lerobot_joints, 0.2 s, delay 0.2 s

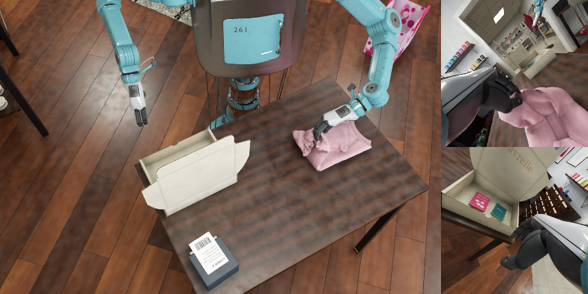R joints -66 47 36 137 38 -41 22, 232 -409 146, -1 0 -100, 100 1 -1, 50, tips 15 14 124, 21 79 125, 4 80 125. L joints 14 51 -29 100 105 -49 -69, 400 199 141, 12 -37 -92, -30 87 -39, 1, tips 17 -43 122, 23 -60 126, 4 -59 125. Torso joints 416. Base. Camera 1120 -214 1334, -51 5 -86, 13 99 -2
{"right_j1.pos": -66.3, "right_j2.pos": 47.0, "right_j3.pos": 36.1, "right_j4.pos": 136.7, "right_j5.pos": 37.9, "right_j6.pos": -41.4, "right_j7.pos": 22.3, "right_grip.pos": 52, "right_thumb_x.pos": 15.2, "right_thumb_y.pos": 14.3, "right_thumb_z.pos": 124.4, "right_index_x.pos": 21.0, "right_index_y.pos": 79.1, "right_index_z.pos": 125.2, "right_middle_x.pos": 4.5, "right_middle_y.pos": 79.6, "right_middle_z.pos": 125.2, "left_j1.pos": 13.8, "left_j2.pos": 51.4, "left_j3.pos": -28.8, "left_j4.pos": 100.3, "left_j5.pos": 104.6, "left_j6.pos": -48.8, "left_j7.pos": -69.0, "left_grip.pos": 1, "left_thumb_x.pos": 16.7, "left_thumb_y.pos": -42.9, "left_thumb_z.pos": 122.5, "left_index_x.pos": 22.5, "left_index_y.pos": -59.7, "left_index_z.pos": 125.7, "left_middle_x.pos": 4.3, "left_middle_y.pos": -58.5, "left_middle_z.pos": 125.0, "t1.pos": 415.9, "forward.pos": 0.0, "left.pos": 0.0, "turn_left.pos": 0.0}

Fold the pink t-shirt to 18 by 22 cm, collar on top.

{"right_j1.pos": -66.2, "right_j2.pos": 47.0, "right_j3.pos": 36.1, "right_j4.pos": 136.7, "right_j5.pos": 37.9, "right_j6.pos": -41.4, "right_j7.pos": 22.3, "right_grip.pos": 53, "right_thumb_x.pos": 15.4, "right_thumb_y.pos": 14.3, "right_thumb_z.pos": 124.3, "right_index_x.pos": 21.0, "right_index_y.pos": 79.4, "right_index_z.pos": 125.1, "right_middle_x.pos": 4.4, "right_middle_y.pos": 79.7, "right_middle_z.pos": 124.9, "left_j1.pos": 11.2, "left_j2.pos": 52.2, "left_j3.pos": -26.2, "left_j4.pos": 99.5, "left_j5.pos": 108.3, "left_j6.pos": -49.6, "left_j7.pos": -73.2, "left_grip.pos": 0, "left_thumb_x.pos": 19.4, "left_thumb_y.pos": -68.6, "left_thumb_z.pos": 109.4, "left_index_x.pos": 20.0, "left_index_y.pos": -38.7, "left_index_z.pos": 115.5, "left_middle_x.pos": 4.7, "left_middle_y.pos": -48.1, "left_middle_z.pos": 120.0, "t1.pos": 415.9, "forward.pos": 0.0, "left.pos": 0.0, "turn_left.pos": 0.0}
